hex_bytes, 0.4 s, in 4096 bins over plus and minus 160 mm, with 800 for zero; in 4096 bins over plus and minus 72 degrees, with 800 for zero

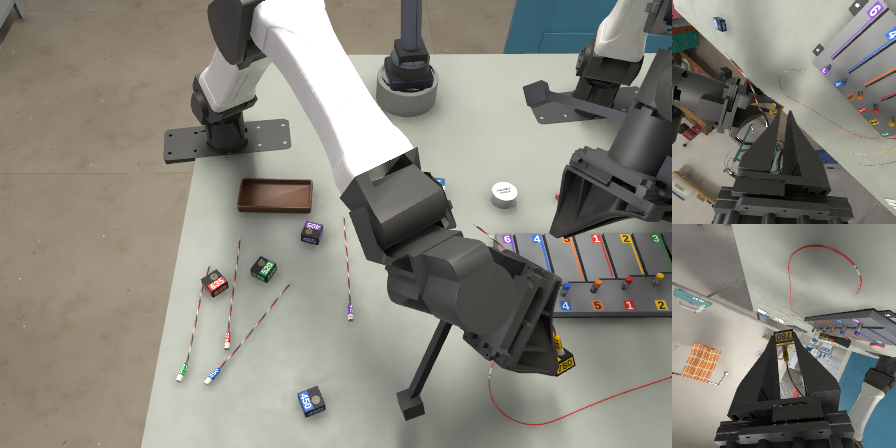R 209 595 280, 86 50 0, -32 55 77, 24. L 235 516 396, -28 85 -45, 84 44 32, 11. Camera 692, 0 79 61, 100 1 0

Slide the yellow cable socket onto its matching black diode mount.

8BB93A89A8C19A7B13D109758637A189F877B73D9E
